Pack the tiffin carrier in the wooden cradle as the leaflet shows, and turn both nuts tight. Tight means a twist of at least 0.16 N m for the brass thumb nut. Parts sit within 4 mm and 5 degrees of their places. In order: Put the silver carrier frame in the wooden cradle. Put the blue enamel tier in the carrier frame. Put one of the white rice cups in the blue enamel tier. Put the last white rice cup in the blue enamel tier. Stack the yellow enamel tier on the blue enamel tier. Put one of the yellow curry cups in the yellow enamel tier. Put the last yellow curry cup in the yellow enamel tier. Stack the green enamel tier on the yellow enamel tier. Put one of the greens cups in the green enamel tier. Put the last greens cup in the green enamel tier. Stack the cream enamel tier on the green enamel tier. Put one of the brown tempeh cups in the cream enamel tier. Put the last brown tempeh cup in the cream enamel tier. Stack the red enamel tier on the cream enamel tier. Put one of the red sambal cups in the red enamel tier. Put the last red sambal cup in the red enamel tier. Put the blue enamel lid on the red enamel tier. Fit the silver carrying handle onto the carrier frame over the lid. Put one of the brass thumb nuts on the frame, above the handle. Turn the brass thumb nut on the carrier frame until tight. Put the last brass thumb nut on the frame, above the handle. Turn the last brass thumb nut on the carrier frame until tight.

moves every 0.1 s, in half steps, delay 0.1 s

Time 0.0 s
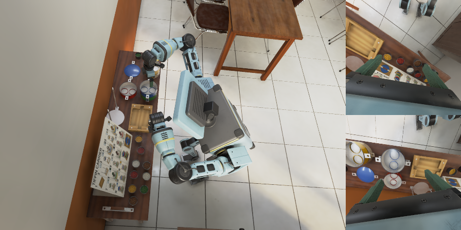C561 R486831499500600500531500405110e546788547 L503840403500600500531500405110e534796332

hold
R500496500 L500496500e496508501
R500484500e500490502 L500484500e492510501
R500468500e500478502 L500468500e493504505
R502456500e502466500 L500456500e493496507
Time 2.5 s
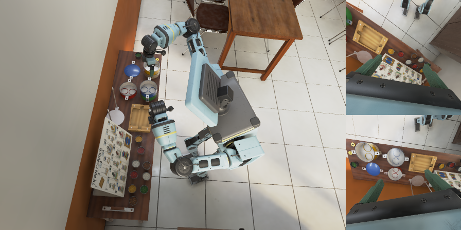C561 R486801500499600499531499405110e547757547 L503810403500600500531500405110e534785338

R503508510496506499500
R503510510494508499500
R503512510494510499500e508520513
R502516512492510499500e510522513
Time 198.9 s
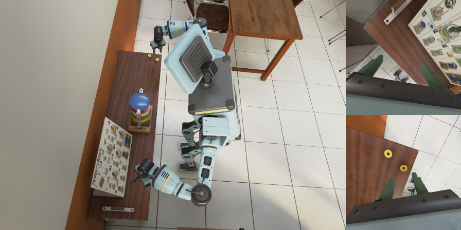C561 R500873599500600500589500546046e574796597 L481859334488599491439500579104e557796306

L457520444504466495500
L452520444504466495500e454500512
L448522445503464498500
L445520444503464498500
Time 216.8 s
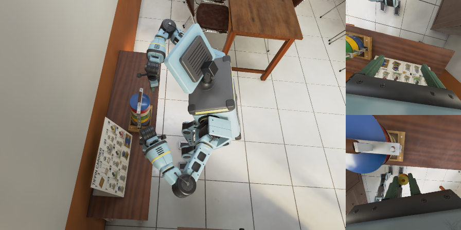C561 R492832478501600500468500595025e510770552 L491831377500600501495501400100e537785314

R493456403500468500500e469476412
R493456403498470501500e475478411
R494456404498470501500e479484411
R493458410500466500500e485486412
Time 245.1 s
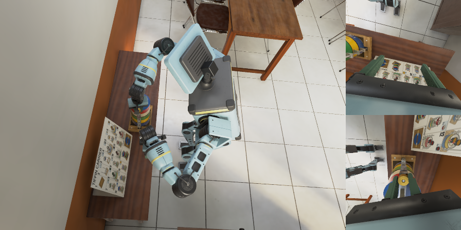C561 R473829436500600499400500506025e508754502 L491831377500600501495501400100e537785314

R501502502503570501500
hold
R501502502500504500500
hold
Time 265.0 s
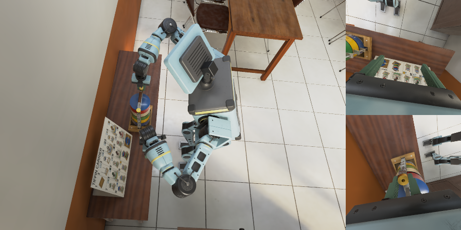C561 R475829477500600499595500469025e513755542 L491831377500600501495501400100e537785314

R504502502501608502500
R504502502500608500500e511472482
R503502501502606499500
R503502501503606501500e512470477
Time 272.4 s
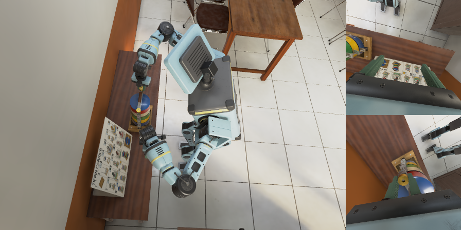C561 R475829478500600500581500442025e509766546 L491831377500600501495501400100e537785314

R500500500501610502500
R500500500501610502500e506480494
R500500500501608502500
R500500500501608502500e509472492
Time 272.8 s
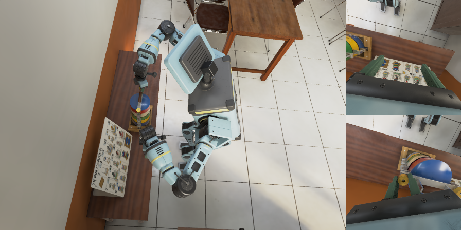C561 R475829478500600500513500401025e510762545 L491831377500600501495501400100e537785314

R500500500501608502500
R500500500501608502500
R500500500501608502500e509474488
R500500500503610501500
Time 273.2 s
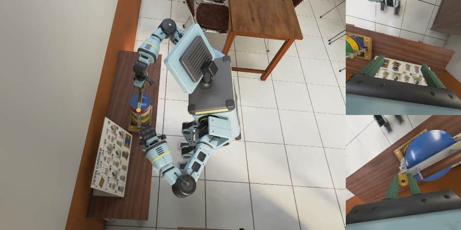C561 R475829478500600499437500423025e512757543 L491831377500600501495501400100e537785314

R500500500503610501500
R501500502501608502500e510472485
R501500502501608502500
R501500502503608501500e510470478
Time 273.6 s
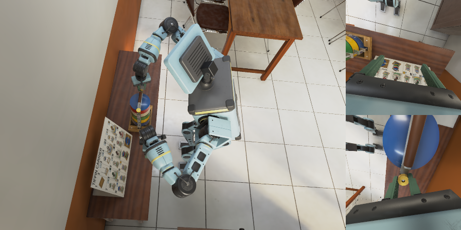C561 R475829477500600500400500493025e514751540 L491831377500600501495501400100e537785314

R501500502503608501500
R501500502501576502500
R501500502500532500500
hold
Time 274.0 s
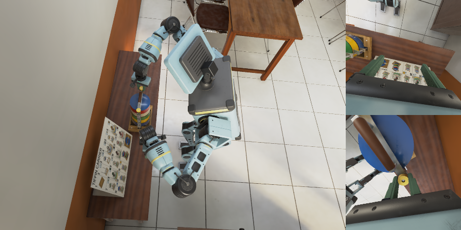C561 R475829477500600499407500537025e516748538 L491831377500600501495501400100e537785314

hold
R501500502502500499510
R501500502502500499509
hold
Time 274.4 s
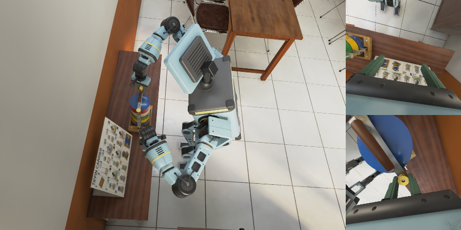C561 R475829478501600500407500537034e516747538 L491831377500600501495501400100e537785314

R500500500
R499500498500494500500
R499500498500480500500e500500500
R500502500500460500500
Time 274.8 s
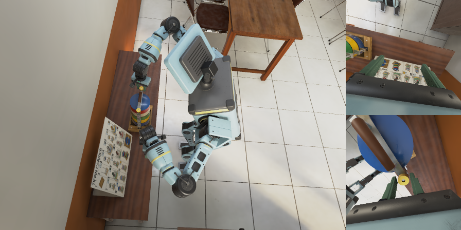C561 R475829478500600500405500531034e516748537 L491831377500600501495501400100e537785314

R500502500500428500500
R500500500500402500500e489526518
R500500500499392498500
R500500500499390498500e490526515
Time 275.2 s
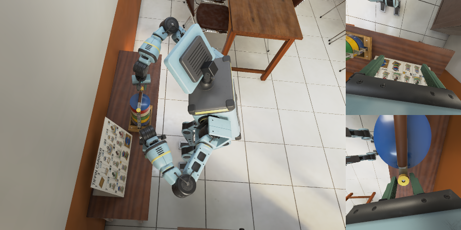C561 R475829478500600500406500466034e513753541 L491831377500600501495501400100e537785314

R498500501500390500500
R500500500500390500500e493522511
R500500500499392498500
R499500498499390498500
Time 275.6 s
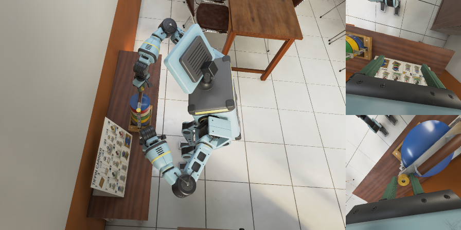C561 R475829478500600500461500408034e512758544 L491831377500600501495501400100e537785314

R499500498500390500500e493520508
R500500500500390500500
R500500500502390499500
R500502500501392497500e493520504
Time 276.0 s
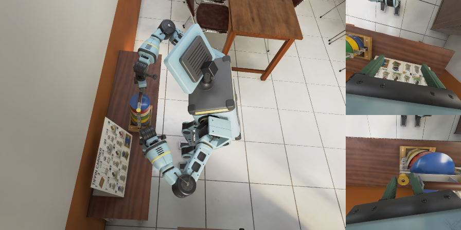C561 R475829478499600500541500409034e510764546 L491831377500600501495501400100e537785314

R500500500500392500500
R500498500500390500500e496516505
R500500500502390499500
R499500498500390500500e494518501
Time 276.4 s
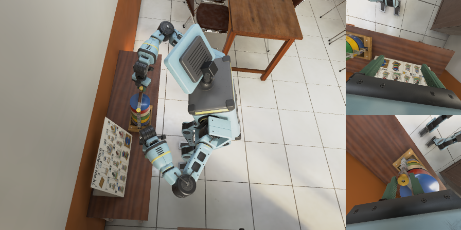C561 R475829477499600500595501468034e509768547 L491831377500600501495501400100e537785314

R500500500499390498500
R500500500500390500500e498512504
R500502500502392499500
R500500500502390499500
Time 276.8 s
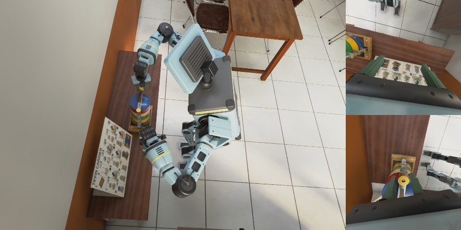C561 R475829477500600500583500556034e508771547 L491831377500600501495501400100e537785314

R500500500500390500500e496514500
R500500500500390500500
R500498500500390500500
R500500500501390497500e496510498
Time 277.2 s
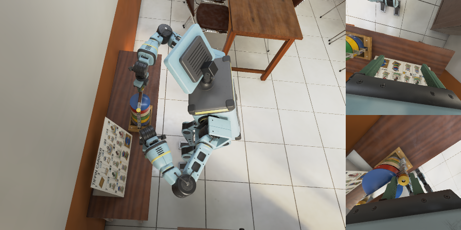C561 R475829477499600500524500597034e507775548 L491831377500600501495501400100e537785314

R500500500501392497500
R500500500500404500500
R500502500500444500500
hold
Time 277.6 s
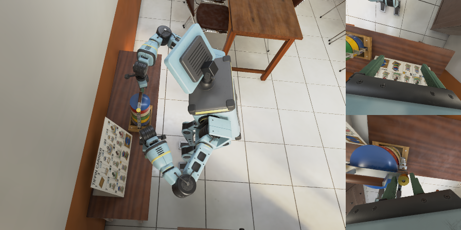C561 R475829478500600500461500592034e506777548 L491831377500600501495501400100e537785314

hold
R500500500500500500483
hold
hold
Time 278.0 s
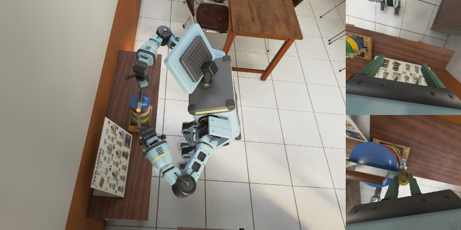C561 R475829478500600500460500592026e506777548 L491831377500600501495501400100e537785314

hold
R500500500500514500500
R500500500500552500500e504488502
R500500500498588501500
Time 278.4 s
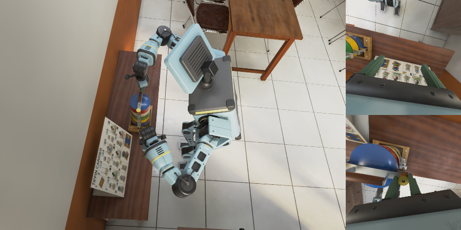C561 R475829478500600500476500597025e507776548 L491831377500600501495501400100e537785314

R500500500501602502500
R502500499501602502500e502484496
R502500499498604501500
R502500499498604501500e502484499
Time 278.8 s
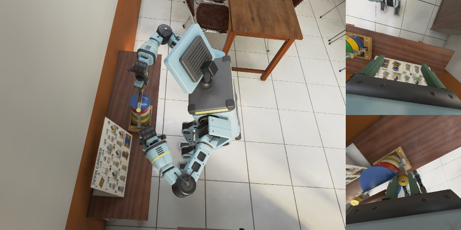C561 R475829478500600500559500581025e507773548 L491831377500600501495501400100e537785314

R501500497501604502500
R501500497501602502500
R501500497498602501500e504486500
R499500498498604501500
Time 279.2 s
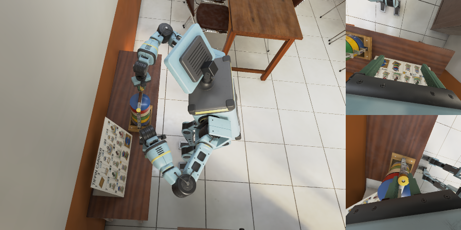C561 R475829478500600500599500517025e508770547 L491831377500600501495501400100e537785314

R499500498499604503500e504482495
R499500498499604503500
R499500498499604503500e505478493
R499500498499604503500
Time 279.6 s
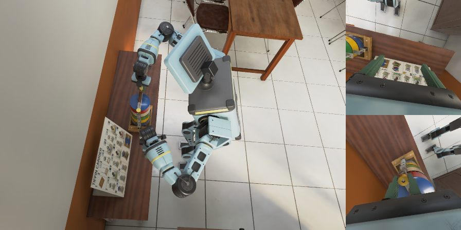C561 R475829478500600500587500451025e509767546 L491831377500600501495501400100e537785314

R499500498499604503500
R499500498501602502500e505480493
R499500498501604502500
R499500498501604502500e506478490
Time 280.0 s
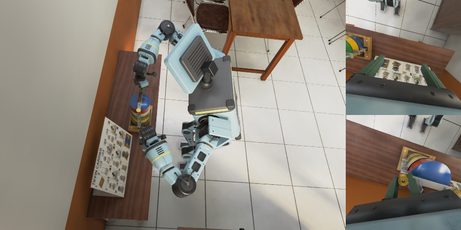C561 R475829478500600500518500402025e510763545 L491831377500600501495501400100e537785314

R497500499501604502500
R497500499501604502500e508474491
R498500501501604502500
R498500501501604502500
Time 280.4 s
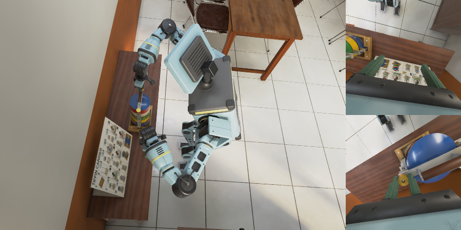C561 R475829477500600499452500412025e512758544 L491831377500600501495501400100e537785314

R498500501503602501500e508474486
R498500501503602501500
R500500500503604501500
R501500502503604501500e511472482
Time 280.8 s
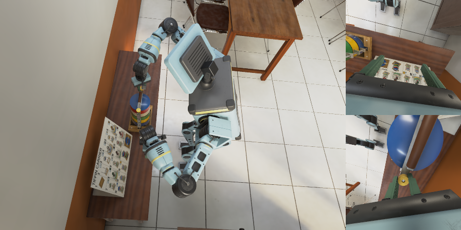C561 R475829477500600500404500471025e513753541 L491831377500600501495501400100e537785314

R501500502503604501500
R501500502503590501500
R501500502501552502500
hold
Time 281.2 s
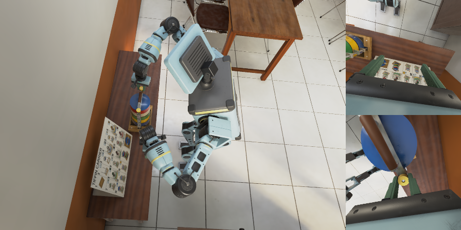C561 R475829477500600499405500532025e515749538 L491831377500600501495501400100e537785314

hold
R501500502502500499510
R501500502502500499509
hold
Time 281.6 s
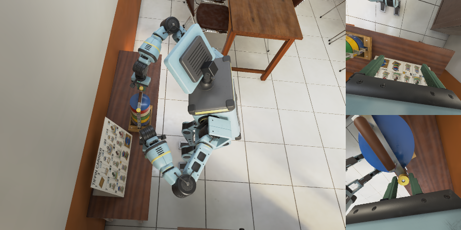C561 R475829478501600500405501533034e515749538 L491831377500600501495501400100e537785314

hold
hold
R499502498500488500500e502498499
R499502498500472500500
R500500500500442500500
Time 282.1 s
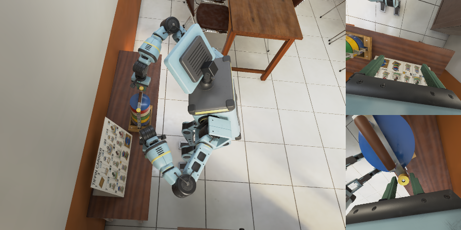C561 R475829477500600500404500526034e515749538 L491831377500600501495501400100e537785314

R500500500500412500500e491522517
R500502500499396498500
R500500500499392498500e490526515
R498500501500390500500
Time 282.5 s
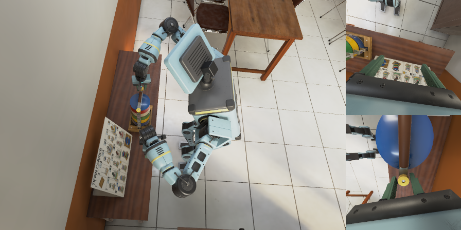C561 R475830477500600500408500462034e513754541 L491831377500600501495501400100e537785314

R500500500500390500500e493522511
R500500500499390498500
R500500500499390498500
R500500500500392500500e493520508
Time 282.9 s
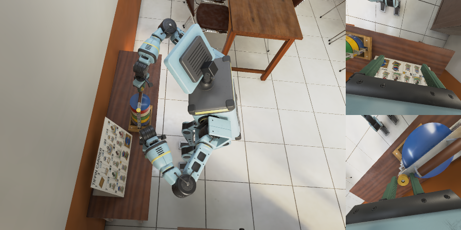C561 R475829477500600500466500406034e511760544 L491831377500600501495501400100e537785314

R500500500500392500500
R500500500502390499500e495518507
R500502500502390499500
R499498498500390500500e496516505
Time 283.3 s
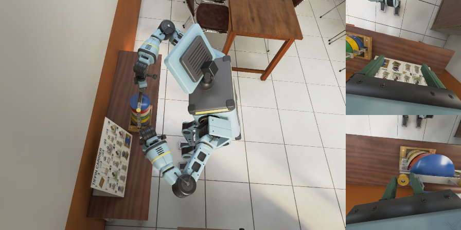C561 R475830477499600500546500411034e509765546 L491831377500600501495501400100e537785314

R500500500499390498500
R500500500502390499500
R500500500502390499500e495518503
R500500500500392500500
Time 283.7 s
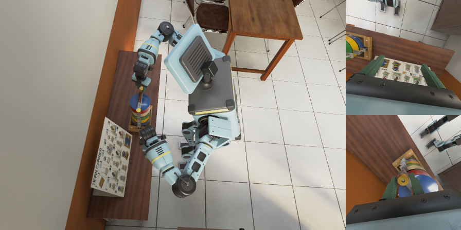C561 R475829477499600500596501473034e508769547 L491831377500600501495501400100e537785314

R498500501499392498500e498512504
R500500500501390497500
R500500500500390500500
R499502498500390500500e497514502
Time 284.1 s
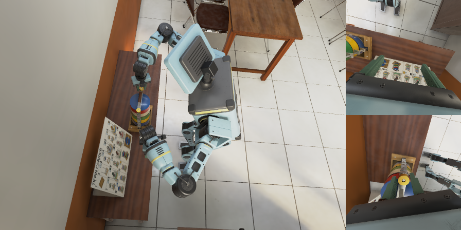C561 R475829477500600500579500561034e507773547 L491831377500600501495501400100e537785314

R500500500500390500500
R502498499500390500500
R500500500500390500500e497510499
R500500500502390499500
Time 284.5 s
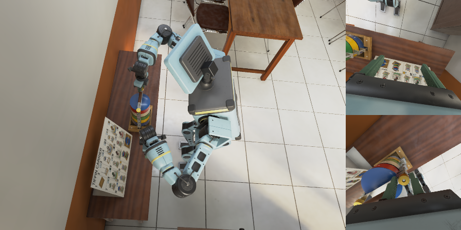C561 R475829477500600500509500600034e507775548 L491831377500600501495501400100e537785314

R500500500502392499500
R500502500500424500500
R500500500500468500500
hold
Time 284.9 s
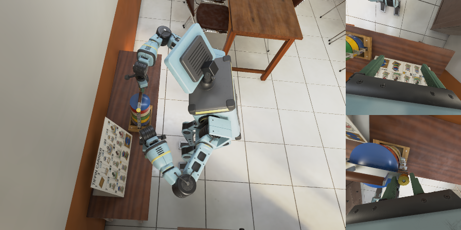C561 R475829477500600500456500590034e506778548 L491831377500600501495501400100e537784314

R500500500500500500483
hold
hold
hold
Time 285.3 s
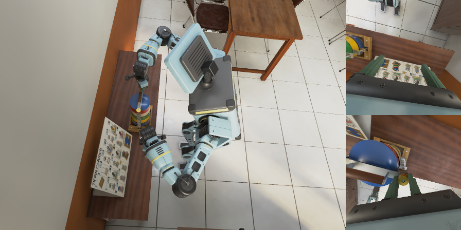C561 R475830478500600500455500590025e506778548 L491831377500600501495501400100e537784314

hold
R499500498500532500500e502488499
R499500498498574501500
R499500498498598501500
R499500498498604501500e503484498
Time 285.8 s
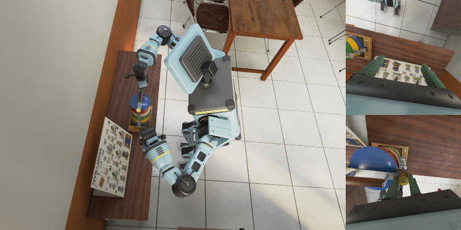C561 R475830478500600500490500599025e507776548 L491831377500600501495501400100e537785314

R501500497498604501500
R501500497499604503500
R501500497499604503500e503488501
R501500497498604501500
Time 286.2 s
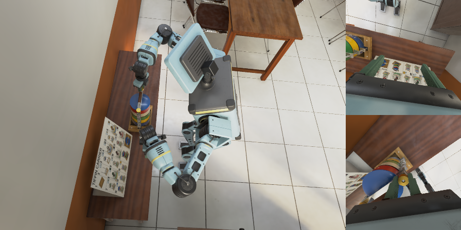C561 R475830478500600500563500578025e507773548 L491831377500600501495501400100e537785314

R501500497498604501500e505482497
R499500498498604501500
R499500498498604501500
R499500498499604503500e504482495
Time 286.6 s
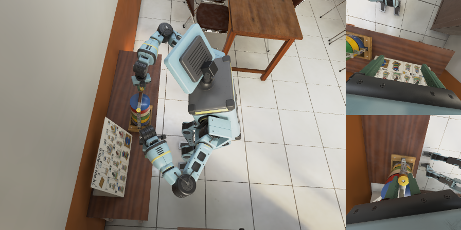C561 R475830478500600500600500501025e508770547 L491831377500600501495501400100e537785314

R498500497499604503500
R498500497499604503500
R499500498501604502500e506478494
R499500498501604502500
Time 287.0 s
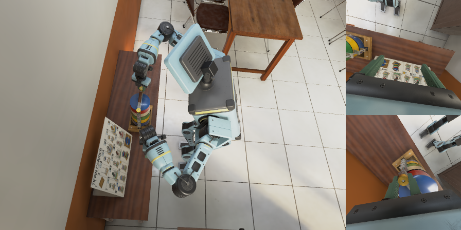C561 R475830478500600500572500431025e509766546 L491831377500600501495501400100e537785314

R499500498501604502500
R499500498501604502500e507476492
R499500498501606502500
R499500498502606503500
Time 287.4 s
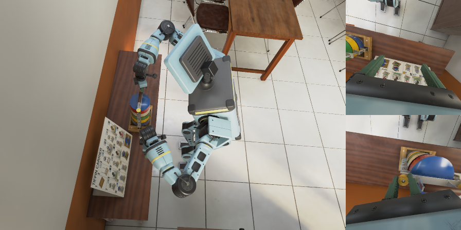C561 R475830478500600500512500401025e510762545 L491831377500600501495501400100e537785314

R499500498502604503500e508474491
R499500498501604502500
R499500498501604502500
R500500500501604502500e509474488
